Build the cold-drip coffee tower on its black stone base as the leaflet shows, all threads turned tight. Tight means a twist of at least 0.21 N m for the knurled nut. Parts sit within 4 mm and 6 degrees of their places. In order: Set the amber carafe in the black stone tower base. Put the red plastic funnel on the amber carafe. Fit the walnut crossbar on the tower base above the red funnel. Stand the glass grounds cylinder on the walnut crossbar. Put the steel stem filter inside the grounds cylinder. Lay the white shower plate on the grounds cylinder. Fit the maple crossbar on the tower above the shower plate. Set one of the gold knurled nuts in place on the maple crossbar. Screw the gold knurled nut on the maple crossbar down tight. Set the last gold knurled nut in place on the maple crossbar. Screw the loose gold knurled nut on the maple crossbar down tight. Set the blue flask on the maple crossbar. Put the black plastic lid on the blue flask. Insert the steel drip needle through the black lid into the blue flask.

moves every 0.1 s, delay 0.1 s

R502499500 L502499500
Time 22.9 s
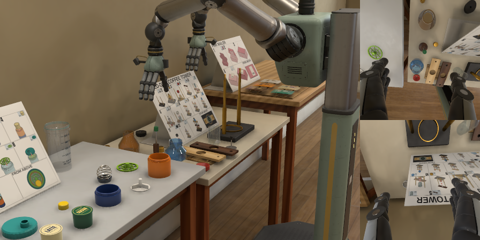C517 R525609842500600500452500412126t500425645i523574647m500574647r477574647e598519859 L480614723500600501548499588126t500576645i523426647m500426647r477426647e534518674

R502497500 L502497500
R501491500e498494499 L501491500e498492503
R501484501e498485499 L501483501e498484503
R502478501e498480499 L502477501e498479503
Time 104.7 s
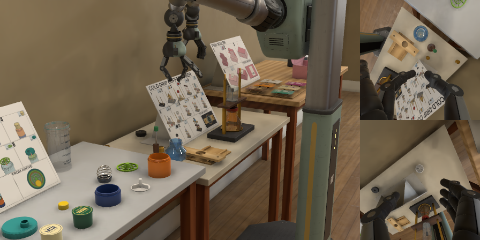C517 R517604876500600500586500550086t500447645i523551647m500551647r477551647e588507879 L498602733500600500400500499017t500518645i523398629m500484646r477398629e511512664

hold
hold
L503498499
hold
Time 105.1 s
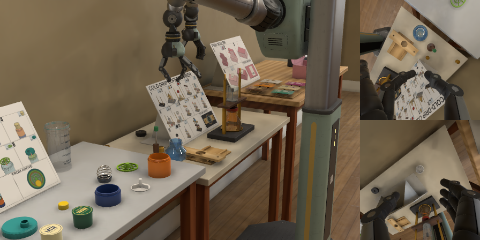C517 R517605877500600500586500550086t500447645i523551647m500551647r477551647e588507879 L497602734500600500400500499017t500518645i523398629m500484646r477398629e511512664

R501505500
R500518500e494515502
R501532500e493527506
R501547500
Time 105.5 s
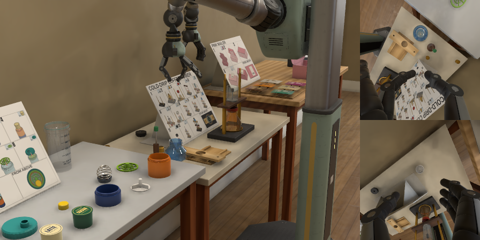C517 R516610876500600500586500550086t500447645i523551647m500551647r477551647e587513880 L497602734500600500400500499017t500518645i523398629m500484646r477398629e511512664

R501555500
R501559500e489540501
R501559500e489545499
R502559499
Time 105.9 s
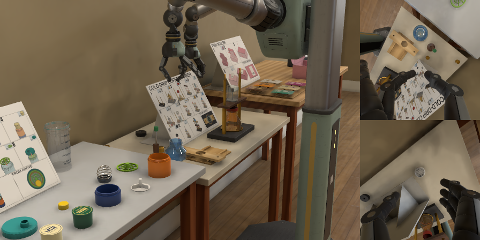C517 R516635877501600500586500550086t500447645i523551647m500551647r477551647e582530881 L497602734500600500400500499017t500518645i523398629m500484646r477398629e511512664

R501558499
R501558500
R501551500e493542489
R501536500e496533491
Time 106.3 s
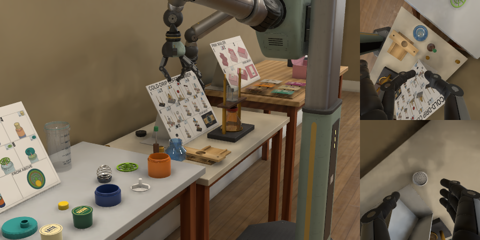C517 R516661877501600500586500550086t500447645i523551647m500551647r477551647e578548877 L497602734500600500400500499017t500518645i523398629m500484646r477398629e511512664

R502522500e497520493
R502509500
hold
hold
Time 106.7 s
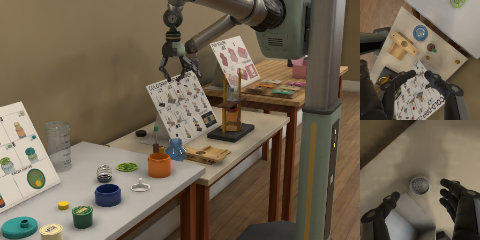C517 R516669876500600500586500550086t500447645i523551647m500551647r477551647e577553876 L497602734500600500400500499017t500518645i523398629m500484646r477398629e511512664

hold
hold
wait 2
R501508501t500503500i500497500m500497500r500497500
R500518501t500506500i500494500m500494500r500494500
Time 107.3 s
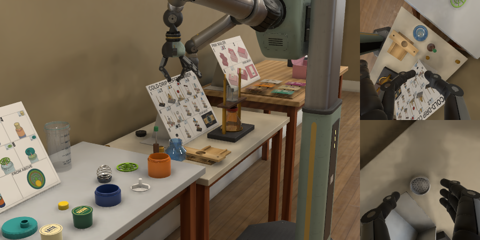C517 R516670877500600500586500550086t500447645i523551647m500551647r477551647e577554875 L497602734500600500400500499017t500518645i523398629m500484646r477398629e511512664

R501522500t500510500i500490500m500490500r500490500
R501519500t500511500i500489500m500489500r500489500
R501511500i500488500m500488500r500488500
R502503500t500506500i500488500m500488500r500488500
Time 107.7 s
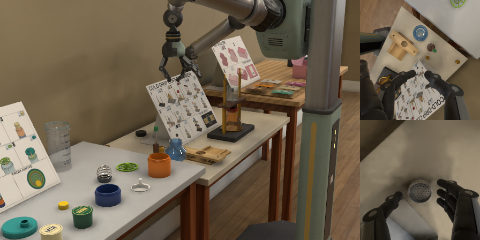C517 R516679877500600500586500550067t500456645i523540647m500540647r477540647e575560871 L497602734500600500400500499017t500518645i523398629m500484646r477398629e511512664

Rt500506500i500488500m500488500r500488500
Rt500508500i500489500m500489500r500489500
Rt500506500i500495500m500499500r500495500
Rt500499500i500495500m500501500r500495500
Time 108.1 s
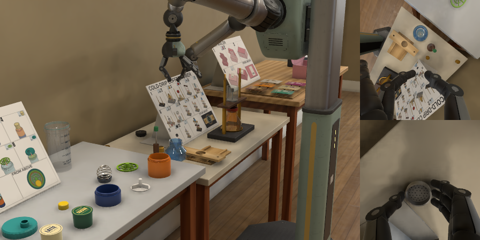C517 R516679877500600500586500550052t500461645i523527647m500531647r477527647e575560872 L497602734500600500400500499017t500518645i523398629m500484646r477398629e511512664

Rt500504499i500499500m500496499r500499500
Rt500509498i500497499m500491498r500497499
Rt500514497i500496498m500489498r500496498
hold
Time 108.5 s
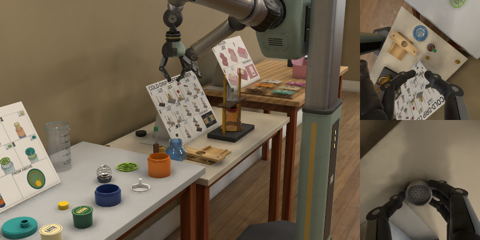C517 R516679877500600500586500550052t500462645i523524646m500532647r477525646e575560872 L497602734500600500400500499017t500518645i523398629m500484646r477398629e511512664

Rt500514498i500496499m500487498r500495499
Rt500513498
Lm500499501
Lt500508503i500504503m500491503r500503503
Lt500527506i500512509m500476505r500512509
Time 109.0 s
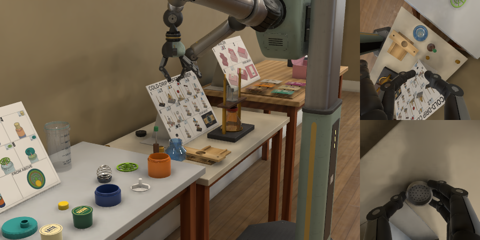C517 R516679877500600500586500550051t500464645i523524646m500532647r477524646e575560872 L497602734500600500400500499018t500519645i523398629m500483646r477398629e511512664

Lt500544504i500522514m500455503r500522515
Lt500549498i500524514m500452498r500525514
Lt500537495m500465495
Lt500523494m500481495r500510505
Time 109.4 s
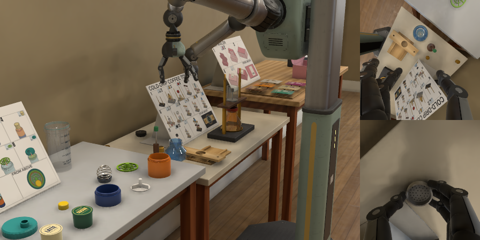C517 R516679877500600500586500550051t500464645i523524646m500532647r477524646e575560872 L497602734500600500400500499104t500560650i523420644m500438650r477420644e511512664

Li500504502
hold
R501497500 Lt500501499i500503500m500501499r500503500
R501486500 L501495500500497500500t500496500i500506500m500506500r500506500
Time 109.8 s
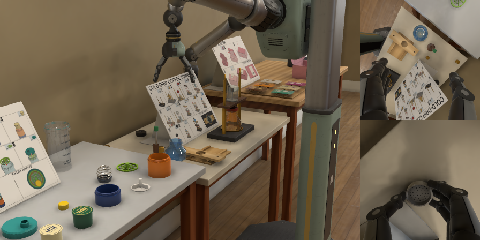C517 R516679877500600500586500550051t500464645i523524646m500532647r477524646e575559872 L497602734500600500400500499126t500575645i523426647m500426647r477426647e511512664

R501471500 L502493500500492500500t500492500i500508500m500509500r500509500
R502456500 L503505500500485500500t500490500i500510500m500510500r500510500
R502446499 L504522499500477501500t500490500i500510500m500510500r500510500
R501440500 L503539498500469501500t500492500i500511500m500511500r500510500
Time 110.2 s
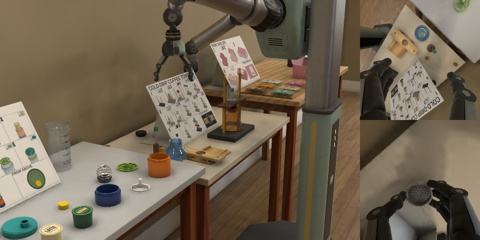C517 R516664877500600500586500550051t500464645i523524646m500532647r477524646e579547878 L497604734500600500402500482111t500566645i523436647m500437647r477437647e510514664

R500439500 L503550498500464500500t500493500i500511500m500511500r500511500e489516508
R501439499 L503554498500464500500t500494500i500511500m500512500r500511500e487524511
R501440499 L503554499500468501500t500494499i500511500m500511500r500511500e488535506
R501440499 L504553499501474501500t500493499i500505500m500505500r500504500e491537505
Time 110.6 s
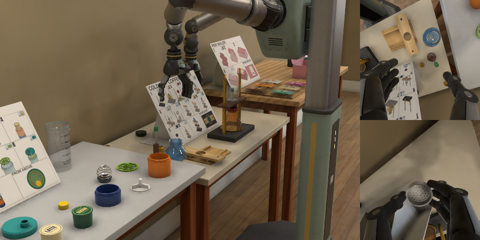C517 R516638876499600500586501550051t500464645i523524646m500532647r477524646e584531883 L498626733501600500424500435090t500558646i523449647m500450647r477449647e505525667

R502439496 L503549499501481501500t500492499i500505500m500504500r500504500e493534506
R505441489500501499500 L502537499500489501500t500491500i500503500r500503500e494525507
R509448480500503499500e506464494 L502523500t500501500i500502500r500501500
R513461467500506500500e506468494 L502510501t500497501i500504500m500504500r500504500
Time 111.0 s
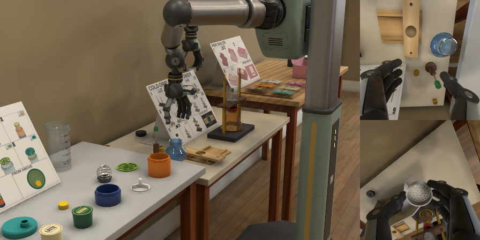C517 R517612873500600500587500549051t500464645i523524646m500532647r477524646e588515883 L499645732500600499443500418078t500550645i523455647m500455647r477454647e503536670

R518473455500508500500e504474493 L501502500t500499500i500501500m500501500r500502500
R520481448500509499500e500482492 Lt500495500
R520486445499509499500e497483489 Lt500495500i500502500m500501500r500501500
R520489444499509500500e495483487 Lt500499500i500499500m500499500r500500499
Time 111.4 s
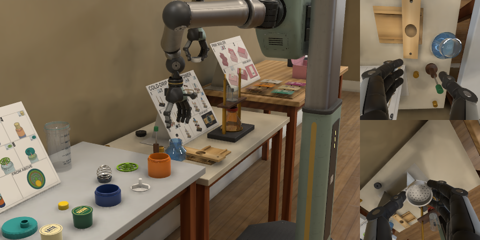C517 R524601853500600501592500538051t500464645i523524646m500532647r477524646e590505879 L499647732500600500442500418074t500549645i523456647m500457647r477456647e503537670

R521489443499510500500e492487487 Li500500499m500499500
R522492444499510500500e488494487 Lt500499500i500499500r500499500
R521496445499509500500
R519503450499508499500
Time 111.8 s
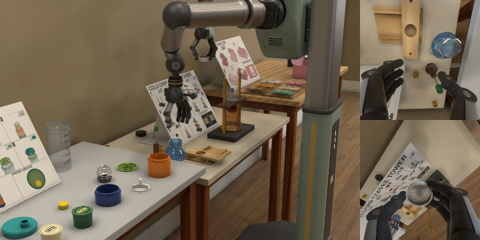C517 R533597828499600501597501524051t500464645i523524646m500532647r477524646e585501873 L499647732500600500442500418074t500547645i523456646m500456647r477456646e503537670

R516511458499507499500
R511517474500505500500
R506518489
R503511497499501500500 L502499501
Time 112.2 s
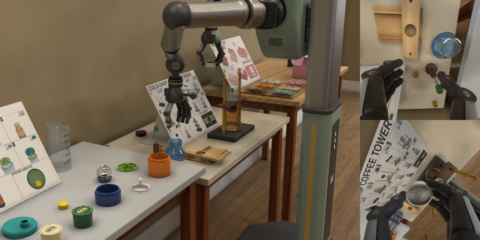C517 R538603813500600501599500515051t500464645i523524646m500532647r477524646e578505869 L498647732500600500442500418073t500547645i523456647m500456647r477456647e503537670

R502504500
hold
hold
B499500500
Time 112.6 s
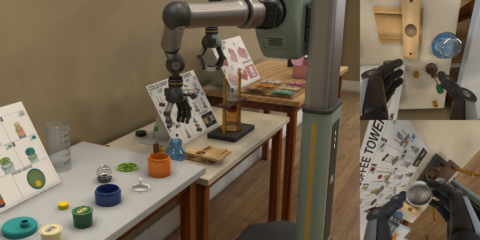C517 R539605812500600500599500515051t500464645i523524646m500532647r477524646e578506869 L499647733500600500442500419073t500547645i523456647m500456647r477456647e503537670

B491497500
B477493500
B463489501
B455487501
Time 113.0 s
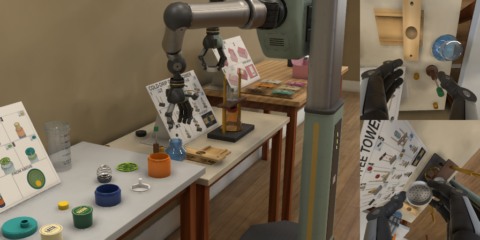C517 R544605811501600500599499515051t500464645i523524646m500532647r477524646e587506867 L504648731501600500442500418073t500547645i523456647m500456647r477456647e512537667

Rm500486497 B454486500
B462488500
B477493500
hold
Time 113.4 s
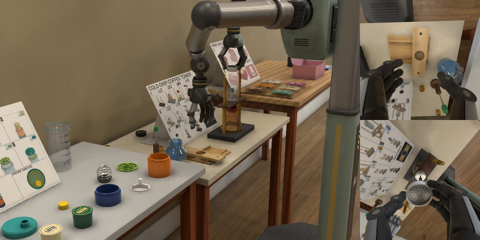C517 R566604806499600501599501515051t500463645i523524646m500532647r477524646e603506863 L526646726499600500442500418073t500547645i523456647m500456647r477456647e529537664

hold
hold
hold
hold
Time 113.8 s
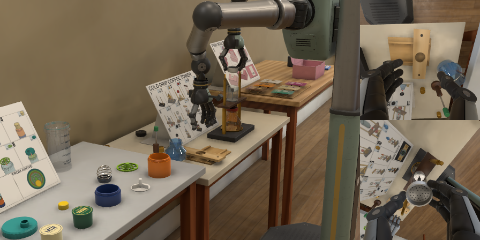C517 R562605807500600500599500515051t500463645i523524646m500532647r477524646e603506863 L523648727501600500442500418073t500547645i523456647m500456647r477456647e528537664

hold
hold
hold
hold
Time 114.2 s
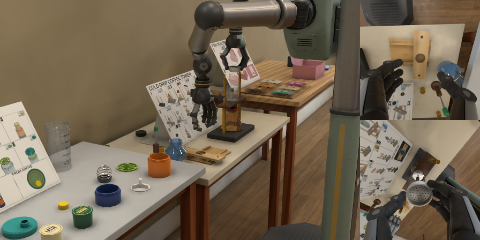C517 R565605806500600500599500515051t500463645i523524646m500532647r477524646e603506863 L525647726500600500442500418073t500547645i523456647m500456647r477456647e529537664

hold
R502514501e499501500 L502511500e499511502
R503528502e492519502 L502524501e498519505
R501531501e490526504 L501537501e496521510
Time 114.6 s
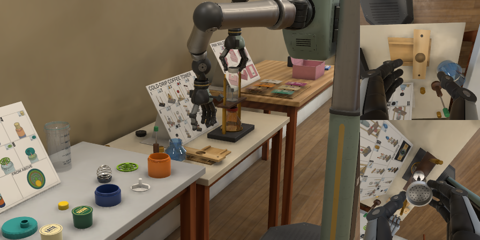C517 R564609807500600500599500515051t500463645i523524646m500532647r477524646e602509863 L524651726500600500442500418073t500547645i523456647m500456647r477456647e528541665

R500527501e492520501 L499543502e495520514
R501516500e496510500 L501536500e496517512
L502524500e497512509
L502510500
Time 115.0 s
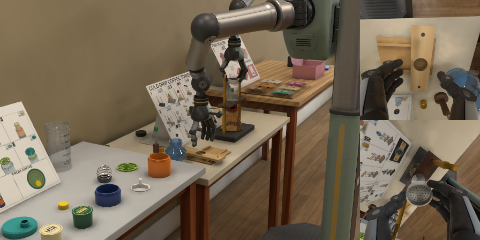C517 R564619807500600500599500515051t500463645i523524646m500532647r477524646e599514863 L524667727500600499442500418073t500547645i523456647m500456647r477456647e526548670

hold
L501499500
R501500501
hold
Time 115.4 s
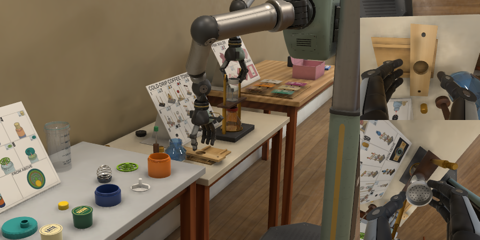C517 R564619807500600500599500515051t500463645i523524646m500532647r477524646e599514863 L524669727500600500442500418073t500547645i523456647m500456647r477456647e526549670

hold
hold
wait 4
R501500500
R500501499499500499500
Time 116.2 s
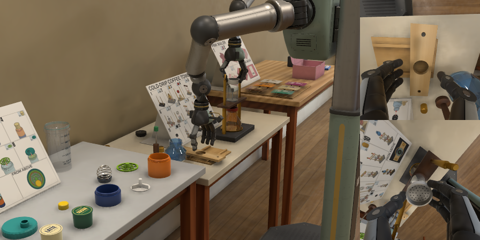C517 R564619807500600500599500515051t500463645i523524646m500532647r477524646e599515863 L524669727500600500442500418073t500547645i523456647m500456647r477456647e526549670

R499502498
R499503498500500499500
R500504499
R501505500
